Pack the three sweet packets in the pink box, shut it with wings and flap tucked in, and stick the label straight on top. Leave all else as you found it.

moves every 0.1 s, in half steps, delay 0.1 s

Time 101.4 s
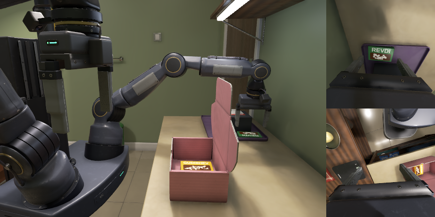C514 R465521337500600500527500596110e390473357 L585570465502599517401500511098e507505470

L498540508500498500497
L498526506
L499514504
L499506502
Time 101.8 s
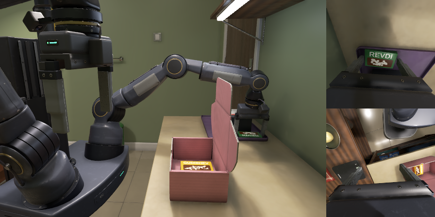C514 R465521337500600500527500596110e390473357 L585578466501599517400500509095e508506470

hold
hold
L498498499500500500497
hold
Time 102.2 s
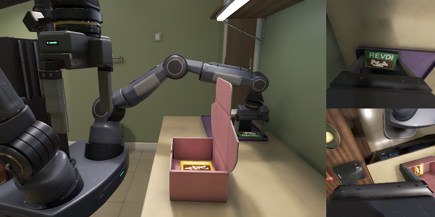C514 R465521337500600500527500596110e390473357 L585578466501599517400500509092e508507470

L498498499500500500497
hold
L498498501500500500497
hold
hold
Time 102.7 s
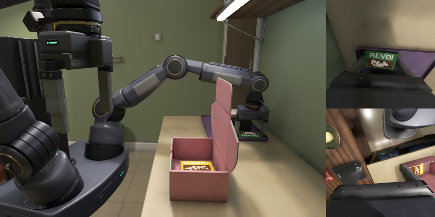C514 R465521337500600500527500596110e390473357 L585578466501598517400499509090e508507470

hold
L498492499
L498480499
L497458497
L487440494500506500500
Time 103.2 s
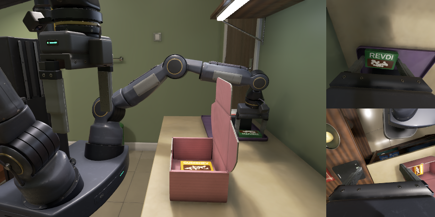C514 R465521337500600500527500596110e390473357 L585572465501599517400499509090e508506470

L453440489500520500500
L418448483500536500500
L393452480500546500500
L381452478500552500500e399410548
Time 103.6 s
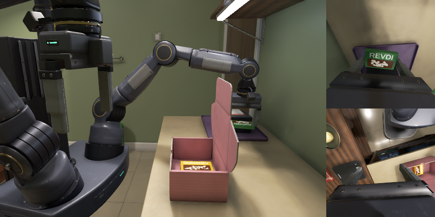C514 R465521337499600500527500596110e390473357 L570562462505598517405500532090e493488474

L379454478500552500500
L382456477499552502500
L379454473499556502500
L379454472499556502500
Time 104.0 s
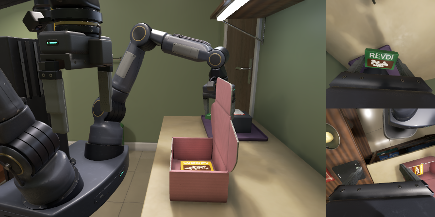C514 R465521337499600500527500596110e390473357 L545553457512598513425500566090e471475486

L382456462499558502500
L389458453501560502500
L406468427501562502500
L435484400499558502500
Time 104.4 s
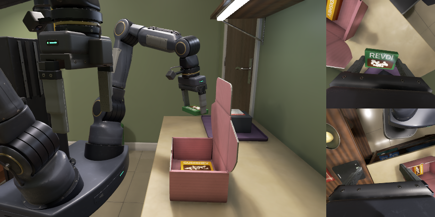C514 R465521337500600500527500596110e390473357 L521544446516598507461500592090e457471495

L463502381499548502500
L483514372500538500500
L494522369500530500500
L499526373500524500500
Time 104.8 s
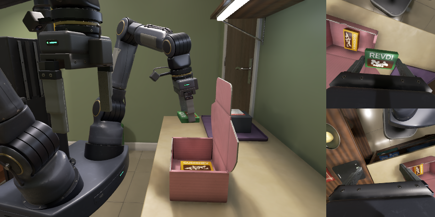C514 R465521337500600500527500596110e390473357 L516548415517599502493499600090e465472482

L503528380498518499500
L503526388498516499500
L502520413498514499500
L501512446498508499500
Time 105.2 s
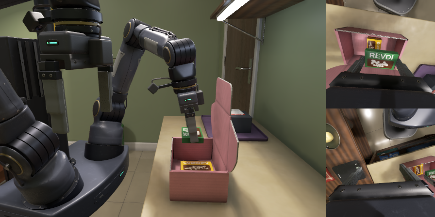C514 R465521337500600500527500596110e390473357 L517553395517599500504499600090e473476464

L503504474498504499500
L500500492
hold
hold
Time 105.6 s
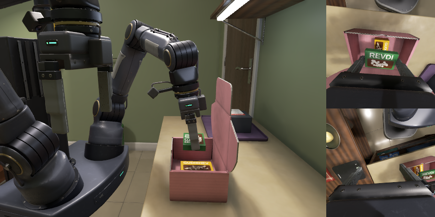C514 R465521337500600500527500596110e390473357 L517553392517599499506500600090e474478461

hold
hold
hold
L501498504
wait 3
L502512501
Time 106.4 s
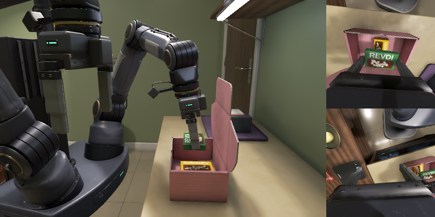C514 R465521337500600500527500596110e390473357 L517553392517599499506500600090e474477461

L504526501
L508548502
L508562500
L506560502
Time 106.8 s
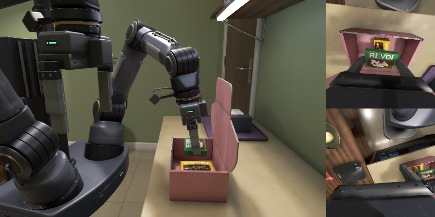C514 R465521337500600500527500596110e390473357 L519561392517599499506500600090e477479459

L499544502
L498526501
L499514502500500500508
L499506502
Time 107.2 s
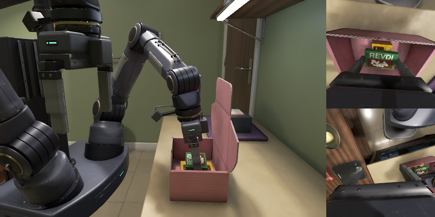C514 R465521337500600500527500596110e390473357 L519570392517599499506500600090e479481457

hold
hold
hold
hold
R510498503501492498460 L498486501
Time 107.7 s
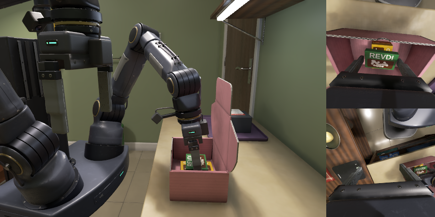C514 R465521337500600500527500596110e390473357 L519571392517599499506500600098e479481457

R526498505504484495460 L495470503
R552498509507470491460 L491448504500502500500
R573498508508456488500 L490426507500506500460
R587498510511444484460 L485408525498524499460
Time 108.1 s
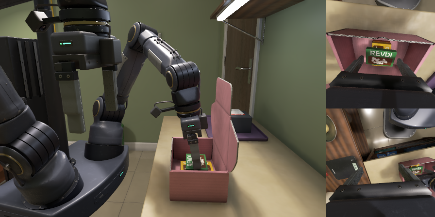C514 R473521338504600504510496599090e397472354 L518563392517599499507500600098e476478460

R593498510512436481460 L479400544498542499460
R588500511512434481460 L478404560498558499500
R581502507512434481464 L481414565500568500500
R572504504512436481500 L491430562500572500460
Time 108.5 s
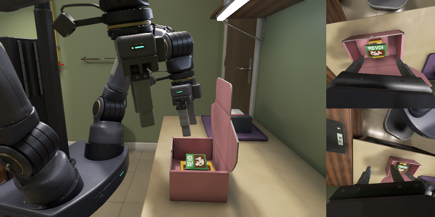C514 R493521339512598517463488592040e413473350 L514542402516598492540501591081e469473478

R565508504512436481500 L499442556501574498460
R567514507512436481500 L508456552501574498467
R572520510512434481500 L519464551498574499500
R579530514512434481500 L539474551498574499500
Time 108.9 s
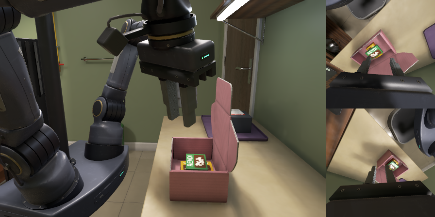C514 R508523340513594532423489563026e428478344 L515531414511598484582500557041e466473489

R584536520511436482500 L560482553499574498500
R581540521511442484500 L577494549501566498500
R574540523511448484500 L587500546500558500500
R551528517508462488500 L568504532500540500500
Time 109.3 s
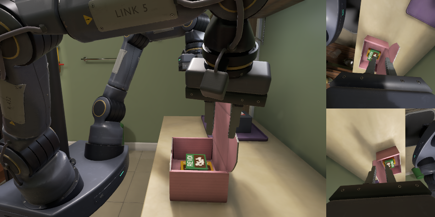C514 R526532344506589545402496521026e449489339 L529528424502598480600500510026e474476490

R530516511504478493500 L540502520501524498500
R513504506501490496500 L516498511501512498500
hold
hold
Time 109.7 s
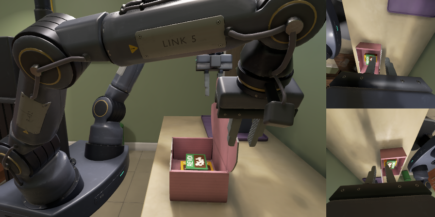C514 R532535346503587548400500506026e455494339 L537528428498598480600501493026e478478489

R498500501
hold
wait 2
R498496501 L498500499
R496496501 L496500499
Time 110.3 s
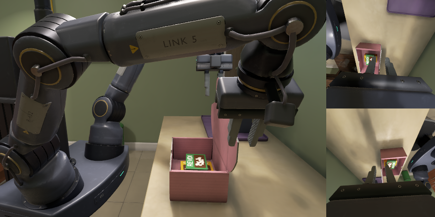C514 R532535346503587548400500507026e455493339 L537528428498598480600500494026e478478489

hold
hold
hold
R498504506 L498504499
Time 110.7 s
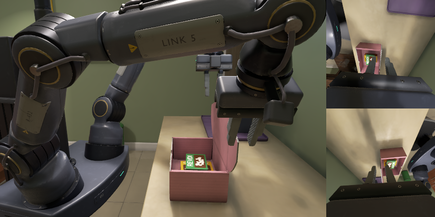C514 R532535346503587548400500507026e455493339 L537528428498598480600500494026e477478489

R497512510500500500494 L499512498498500499494
R498524514 L499526496
R499530518 L500534494
R498534520 L498540493
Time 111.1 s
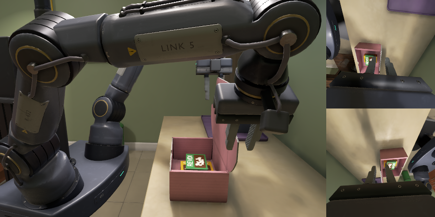C514 R531540349503587549400500507019e453493339 L537534426499598479600500494020e478479490

R498532520500500500494 L498536493501500498494
R499526516 L497528495
R499518512 L499518498
R498508506 L498508499
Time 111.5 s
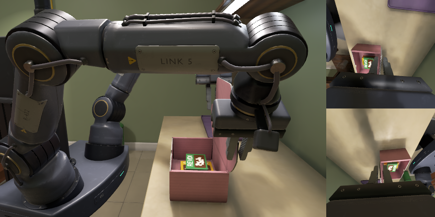C514 R532546352503587549400499507013e453492339 L537540425499598479600499494014e479479489

hold
hold
R500498500501500498495 L498498501500500500495
hold
R498498501
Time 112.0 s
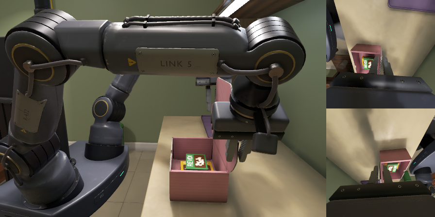C514 R532546352503587549400500507013e453492339 L537540425499598479600499494014e479479489

hold
R498498501498500499497 L499498502498500499497
hold
R498498501500500500497 L499498502500500500497
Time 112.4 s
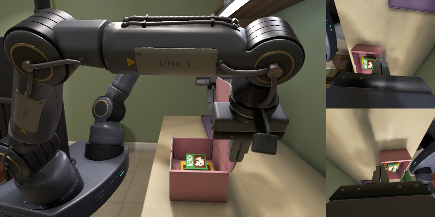C514 R532546352504587548400500507002e452492339 L537540425499598479600499494003e479479490

hold
hold
R498498499500500500504 L498500501500500500504
hold
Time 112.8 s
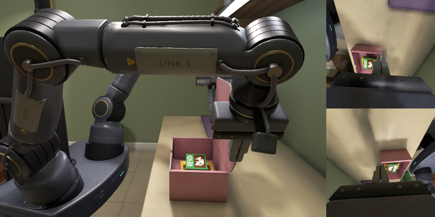C514 R532546352503587549400500507002e452492339 L537540425499598479600499494002e479479490

hold
hold
hold
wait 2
R496498501500506500500 L496498501500494500500
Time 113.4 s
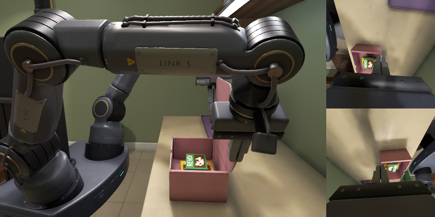C514 R532546352503587549400500507002e452492339 L537540425499598479600499494002e479479490

R491498502500514500500 L494498500500486500500
R485498502500524500500 L489498501500476500500
R482498505500530500500 L487498501500468500500
R479498507500538500500 L485498500500462500500
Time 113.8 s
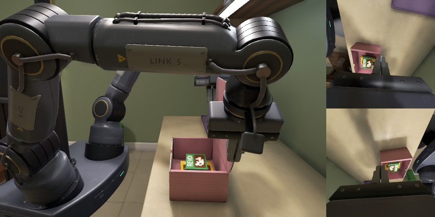C514 R529546353511587547403500523002e446487339 L535540425503598479600499510002e476477490

R477498508500542500500 L484498498500458500500
R476498510500546500500 L483498495500454500500
R476498512499548502500 L483498495500452500500
R477498516499548502500 L483498493500450500500
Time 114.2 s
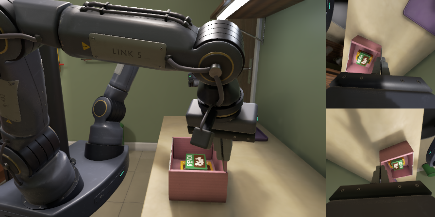C514 R525546354524587542413500550002e433480342 L532540424509598480593499538002e471475490

R478498519500548500500 L484498491500450500500
R482498520500548500500 L484498489500452500500
R481498522500548500500 L484498489500450500500
R483498522499548502500 L487500488499452502500
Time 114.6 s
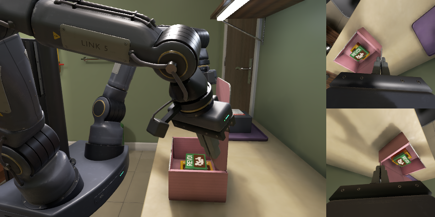C514 R521546358538587531437500578002e422475348 L529540422515598485573499569002e468474489

R485498523499546502500 L489500487499452502500
R489498524500546500500 L490498485500452500500
R491498524500546500500 L490500485500452500500
R494498521500538500500 L493498488500462500500
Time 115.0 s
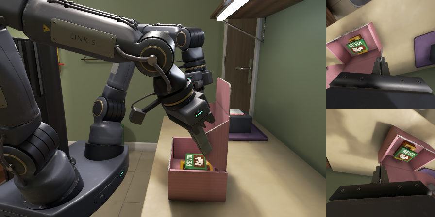C514 R519546362546587515468500595002e416473351 L527540419519598491544499590002e467473485

R497498518500530500500 L496498491500470500500
R496498515500524500500 L496500493500476500500
R496498515500524500500 L496500493500476500500
R497498518500528500500 L496498491500472500500
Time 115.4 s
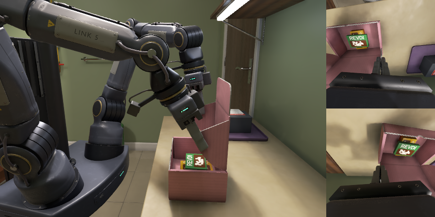C514 R518546365548587504491500600002e415472353 L527540417521598496522499597002e468473482

R499498518501530498500 L495500490501468498500
R496504515501524490500 L490502491498474491500
R490508512501518482500 L485506494497482482500
R485512508499512475500 L480510498497490474500
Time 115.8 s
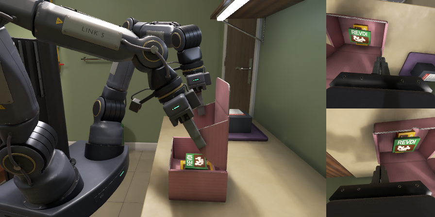C514 R517547368553585494511500599002e414471354 L525541415526597500502500600002e466472480

R486516506500506471500 L479512500498494470500
R487514502499502475500 L481512501499498475500
R489512503499502481500 L485510500498500479500
R491510502499500483500 L487508501499500481500
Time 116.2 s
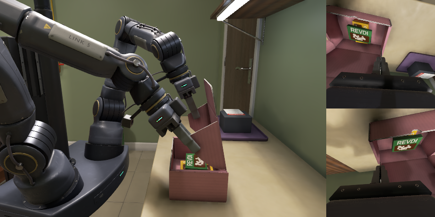C514 R515550369568573491515498599002e408471354 L522543415544590499498502600002e460470483

R493510502499500483500 L489508501499500483500
R493510502500498485500 L489508501500502485500
R493508502499498487500 L491506502499502487500
R494508500499498489500 L491506502499502487500
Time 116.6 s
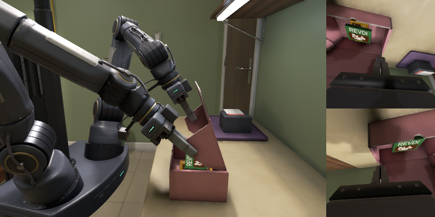C514 R514552369576564491514497599002e407472354 L520545415555584499499503600002e458470484

R494508500499496489500 L491506502501504488500
R494508500497496489500 L491506502501504488500
R494508500499496489500 L493506502501502488500
R494510498497496489500 L493506502501504488500
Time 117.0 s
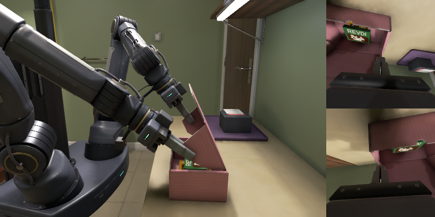C514 R513554369582557491512498599002e407472354 L518547416562579497501502600002e456469484

R496510501497496489500 L493506502501504488500
L495504503500502492500
L498500501
hold
